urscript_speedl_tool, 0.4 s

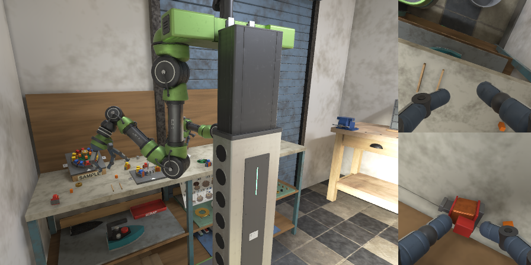R -109 477 1568, -6 97 25, -45 20 -87, 66, tips 0 -21 145, 12 104 128, -12 22 147. L -422 369 888, 0 100 0, -72 0 -69, 66, tips 0 21 145, 12 -104 128, -12 -21 147. Base. Camera 519, 0 23 97, 100 1 0

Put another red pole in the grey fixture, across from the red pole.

speedl(in_tool([0.000, 0.000, 0.000, 0.00, 0.00, 0.00]), a=5) # right
rq_move(142) # right
set_thumb([0.000, 0.012, 0.000]) # right
set_index([0.000, 0.000, 0.000]) # right
set_middle([0.000, -0.032, -0.011]) # right
speedl(in_tool([0.000, 0.000, 0.000, 0.00, 0.00, 0.00]), a=5) # left
rq_move(123) # left
set_thumb([0.000, 0.000, 0.000]) # left
set_index([0.000, 0.000, 0.000]) # left
set_middle([0.000, 0.000, 0.000]) # left
set_base([0.000, 0.000, 0.000])
